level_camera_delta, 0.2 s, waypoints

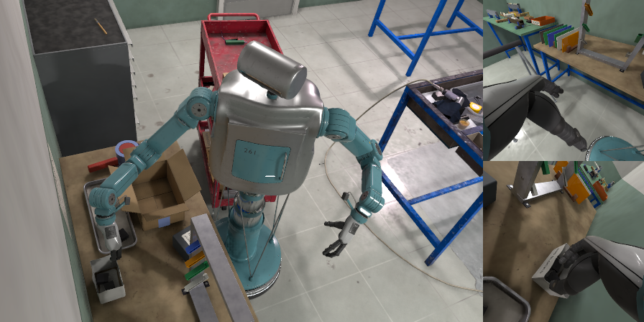R -306 1391 801, -16 98 9, 40 15 -90, 40, tips 15 19 125, 21 74 125, 4 74 125. L 469 1357 883, -55 81 23, 9 -21 97, 96, tips 15 12 123, 21 -106 124, 4 -106 125. Base. Camera 1526, 8 73 67, 99 -11 0

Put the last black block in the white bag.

R501502526507491486500t500499500i500500500m500499500 L500500500t500500500i500500500m500500500 B500500500
